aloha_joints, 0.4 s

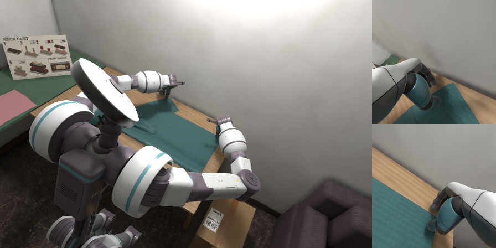R joints 81 43 -69 84 43 -58 44, 864 -253 827, -2 0 -100, 100 2 -2, 36, tips 21 30 153, 30 86 155, 6 86 155. L joints 95 25 -85 56 41 -81 96, 956 263 837, 0 -1 -100, -54 -84 1, 36, tips 22 -30 153, 30 -86 155, 6 -86 155. Torso joints 479. Base. Camera -288 -416 2027, 65 24 -72, 48 -86 15
[1.665, 0.430, -1.479, 0.980, 0.712, -1.408, 1.669, 0.30, 0.022, -0.030, 0.153, 0.030, -0.086, 0.155, 0.006, -0.086, 0.155, 1.418, 0.758, -1.207, 1.466, 0.759, -1.005, 0.771, 0.30, 0.021, 0.030, 0.153, 0.030, 0.086, 0.155, 0.006, 0.086, 0.155, 0.479, 0.000, 0.000, 0.000]

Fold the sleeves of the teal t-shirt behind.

[1.662, 0.411, -1.479, 0.948, 0.703, -1.401, 1.675, 0.30, 0.022, -0.029, 0.154, 0.030, -0.086, 0.155, 0.006, -0.086, 0.155, 1.412, 0.755, -1.207, 1.461, 0.740, -0.993, 0.777, 0.30, 0.021, 0.030, 0.153, 0.030, 0.086, 0.154, 0.006, 0.086, 0.155, 0.479, 0.000, 0.000, 0.000]
